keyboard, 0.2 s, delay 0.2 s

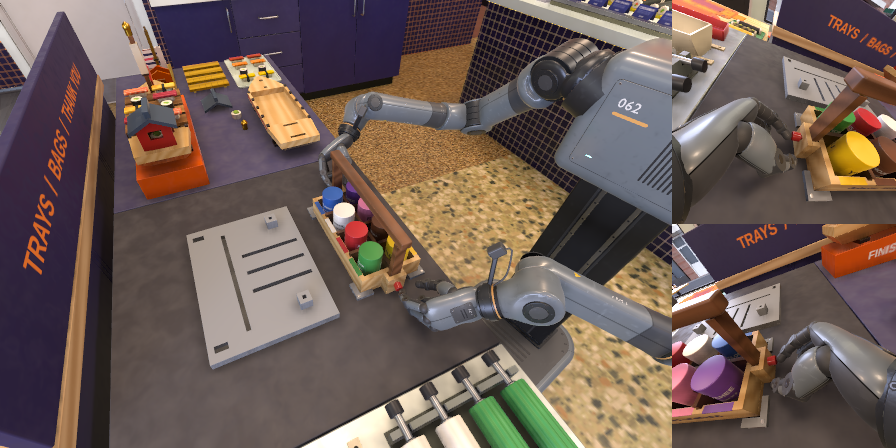R 9 584 710, 21 61 -76, -98 17 -14, 13, tips 17 27 124, 26 70 126, 6 44 75, -13 40 66. L 164 586 363, -38 58 71, 80 -18 58, 12, tips 16 -26 124, 25 -66 124, 6 -44 75, -13 -40 67. Base. Camera 620, 0 73 69, 100 -1 0

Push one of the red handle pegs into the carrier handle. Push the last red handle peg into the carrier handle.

R> s1 x3 index 0 -2 -1 L> w1
